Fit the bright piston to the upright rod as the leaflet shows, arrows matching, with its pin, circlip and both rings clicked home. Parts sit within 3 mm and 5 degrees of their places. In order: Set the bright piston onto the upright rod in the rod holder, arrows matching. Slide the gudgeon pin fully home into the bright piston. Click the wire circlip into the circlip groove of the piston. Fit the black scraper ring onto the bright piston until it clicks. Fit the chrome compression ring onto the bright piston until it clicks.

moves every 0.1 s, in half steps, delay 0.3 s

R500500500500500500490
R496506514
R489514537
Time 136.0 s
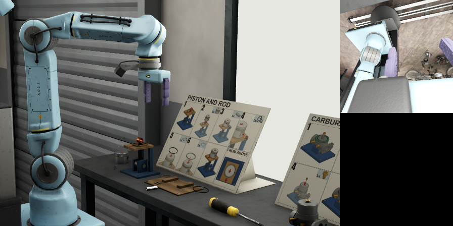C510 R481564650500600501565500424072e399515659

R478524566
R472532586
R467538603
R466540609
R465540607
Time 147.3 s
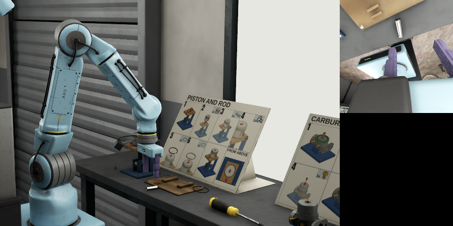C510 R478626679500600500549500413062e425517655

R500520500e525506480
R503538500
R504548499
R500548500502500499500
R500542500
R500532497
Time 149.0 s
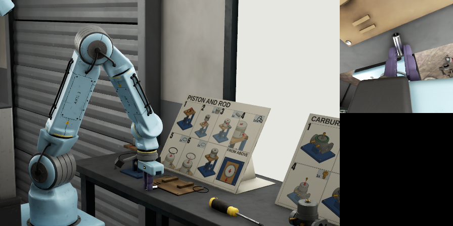C510 R478640679501600500550500413012e441522650

hold
R501478502500498500500
R501456507500490500500
R502446522500466500500
R503450536500442503500
R505454545500430503500e488496497
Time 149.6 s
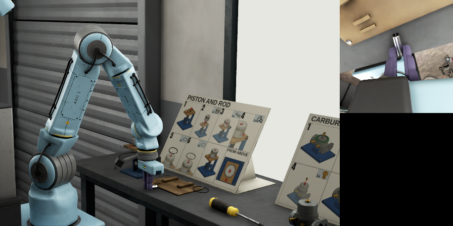C510 R478640679500600500550500413011e439521650

R505460545500426500500e499500493
R506466546500426500500e510504490
R506470546500426500500
R506470546501426502500
R505470545501428502500
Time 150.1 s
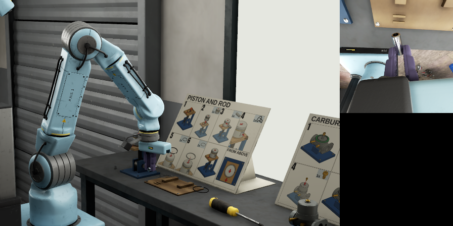C510 R479625688500600500586500449011e432519650

R506470546500426500500
R506470546500426500500
R505472545500430500500e541518488
R504474543500436500500
R492480542500454500500
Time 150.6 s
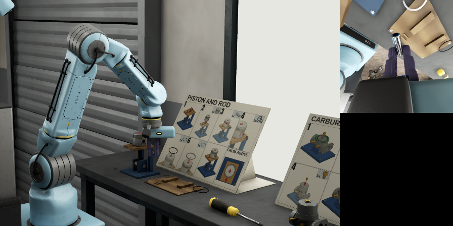C510 R481617701500600500599500517011e438521647

R484488538500472500500
R489496522500488500500
hold
R500500500
hold
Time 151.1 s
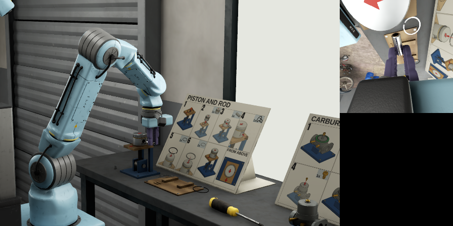C510 R480611712500600500578500562011e446524647

R498500501
R492500503
R486502508
R484502512
R486500514501500502500
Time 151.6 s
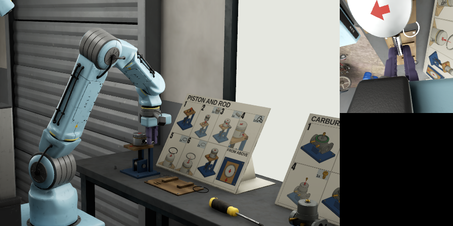C510 R479611714500600500577500563011e446524647

R487500513
R488500514
R488500514
R488500514
hold
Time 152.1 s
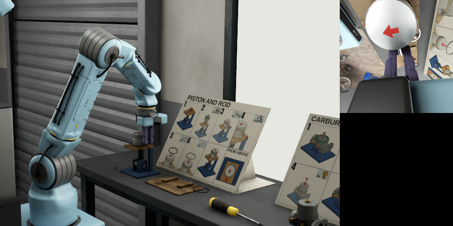C510 R476611717499600501577500563011e445524649

hold
hold
R500500500500500500516
hold
hold
hold
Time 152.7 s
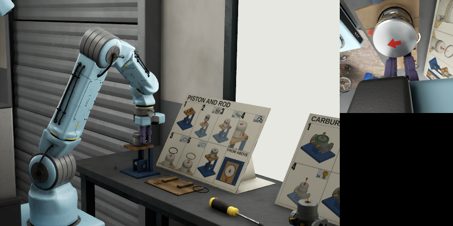C510 R474611719499600501577500563011e446524651

hold
hold
R510500487
R518500475502500503500
R515502480514500512500
R511502494527500522500
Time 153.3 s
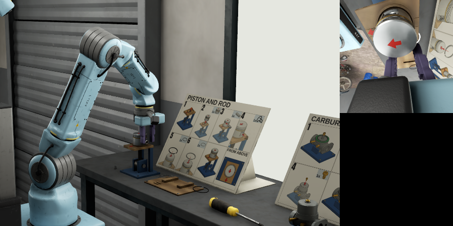C510 R474611719499600501577500563028e446524651

R507502499532500528500
R507502502534500529500e569558422
R505500503535500528500
R507500502534500527500
R505500503532500528500
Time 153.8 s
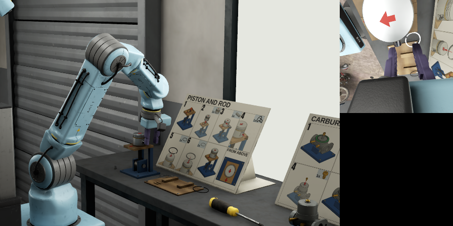C510 R477611716489598514577500563028e453530638

R505500503534498529500
R506498501530498525500
R506498501523500520500
R503500500514502512500
hold
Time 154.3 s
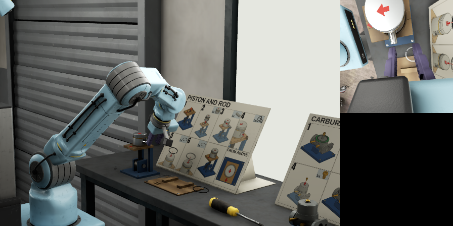C510 R479611717462580546577500564028e470549620

hold
hold
R495500509500498500500
R488502517
R486502521
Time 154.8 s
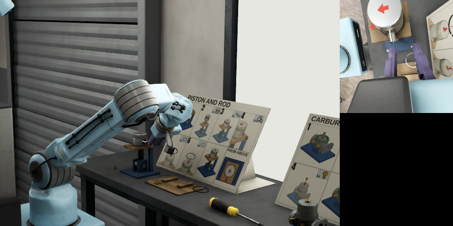C510 R479611717455571555577500563028e474557614

R484502518
R485502517
R487500516
R490500513
R490500510
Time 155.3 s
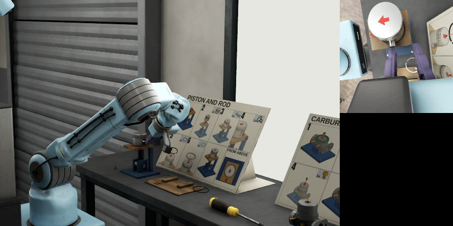C510 R477612720455571554577500564028e475557617

R495500507
hold
hold
R512500486
R523492471500504500500
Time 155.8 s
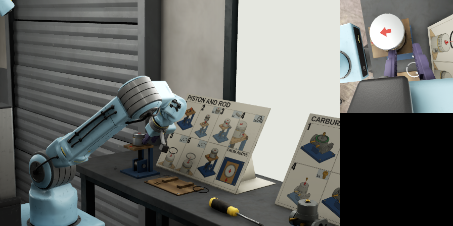C510 R474612723455571554577500564028e476555619

R516458482496528498500
R497426505493552495500
R478420520491562495500
R477426523490566497500
R476446527490564497500
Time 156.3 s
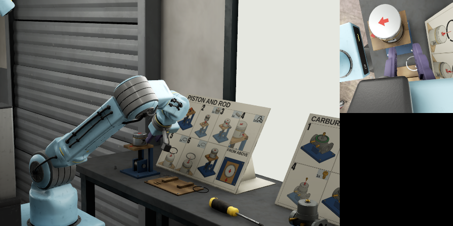C510 R478608720460572557582500557028e471552616

R476472524492562499500
R479490522490562500500e387442560
R481502518491556502500e408458558
R482510517491552502500e427470556
R483512514494550502500e440478553
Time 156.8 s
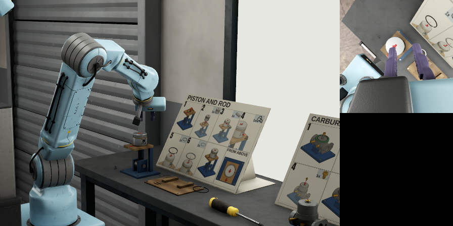C510 R472591725496577563600500506028e435526626

R483512514494546502500e452484546
R486512511494540502500
R487512510495536504500
R485512510495536504500
R485510510495540504500
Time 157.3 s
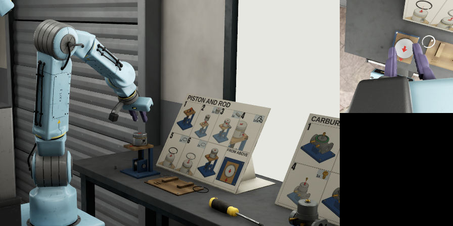C510 R467592729525582552590500457028e415518640

R483510511497544502500
R482510512497544502500
R480514513497550505500
R472518517495562509500
R467520519496574511500
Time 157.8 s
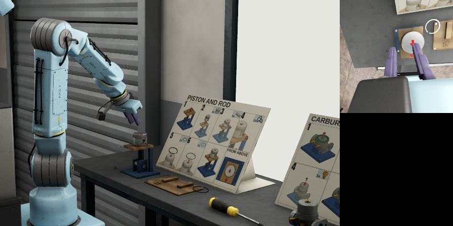C510 R462595733539585535566500425028e411516649

R463522521497578510500
R461524521499578511500e466506591
R459530520500578513500e442512597
R455542521502584512500e416522616
R453568525503584510500
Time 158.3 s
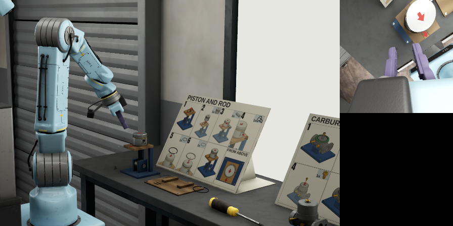C510 R456599737544589509520501402028e409516667

R467584519503556508500
R490590503502528506500
R496586501501510502500
R497572500501502502500
R500550497
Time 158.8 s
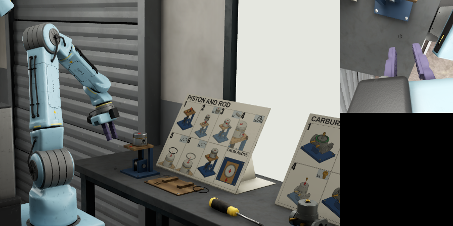C510 R445614742531594484453500412028e393522693

R502524499
R500506500500500500500
R500500500
hold
R503506498500498500487
